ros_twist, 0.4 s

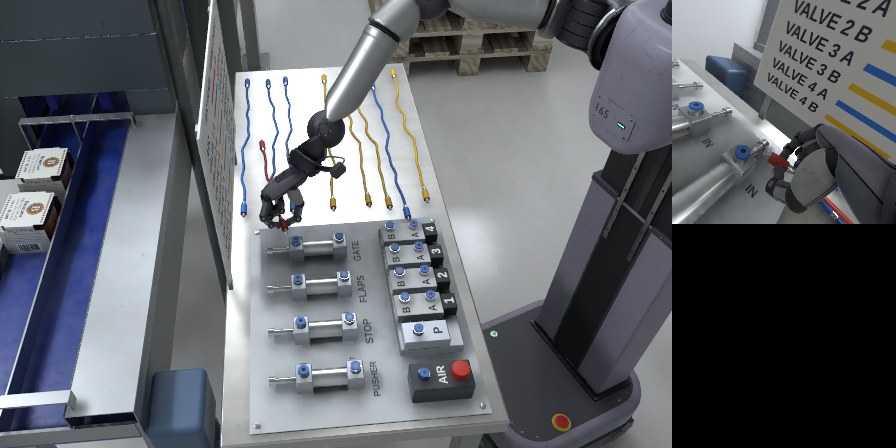R 646 -206 41, 14 38 -91, 98 -17 8, 2, tips 15 28 90, 16 48 91, 6 38 53, -8 36 47. Base. Camera 884 559 893, -29 -62 -73, -91 42 -1

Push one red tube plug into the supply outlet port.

twist: {linear: {x: -0.013, y: 0.118, z: 0.065}, angular: {x: -0.59, y: -0.30, z: 0.22}}
gripper: {position: 0.000}
thumb: {thumb_x: 0.002, thumb_y: 0.005, thumb_z: -0.003}
index: {index_x: 0.001, index_y: -0.005, index_z: -0.003}
middle: {middle_x: 0.000, middle_y: 0.000, middle_z: 0.000}
ring: {ring_x: 0.000, ring_y: 0.000, ring_z: 0.000}
cmd_vel: {linear: {x: 0.000, y: 0.000}, angular: {z: 0.000}}
